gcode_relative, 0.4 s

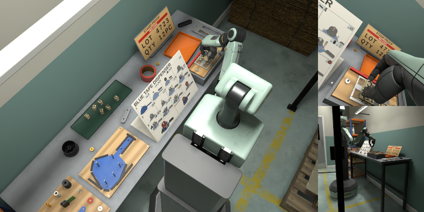R 615 332 1030, 0 3 -100, 9 100 3, 7, tips 20 37 148, 21 72 150, 8 53 76, -14 51 67. Base. Camera -392 -62 2296, 40 30 -87, 57 -82 -2

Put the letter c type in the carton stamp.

G91 G1 X1.6 Y-1.8 Z-55.9 A-0.2 B0.1 C0.2 S0.0
